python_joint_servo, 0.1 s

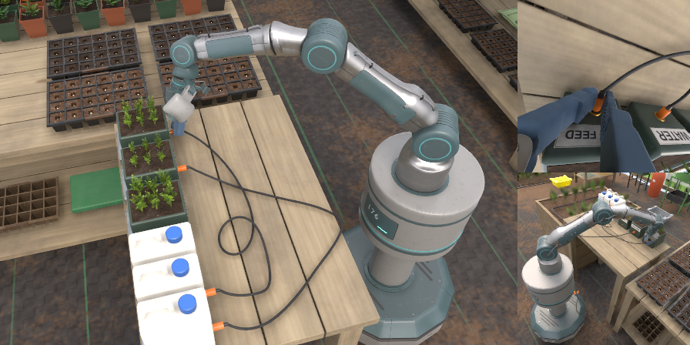R joints 44 49 58 21 67 -36, 615 -446 908, 31 16 -94, 22 95 23, 12. Torso joints 53. Base. Camera 966 598 1973, -34 -56 -76, -86 52 0
arm.servo_j([0.761, 0.853, 1.018, 0.359, 1.171, -0.623])
arm.gripper.move(0.012)
torso.move(0.053)
base.move(0.000, 0.000, 0.000)

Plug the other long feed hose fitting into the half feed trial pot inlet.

arm.servo_j([0.755, 0.876, 0.982, 0.366, 1.161, -0.623])
arm.gripper.move(0.000)
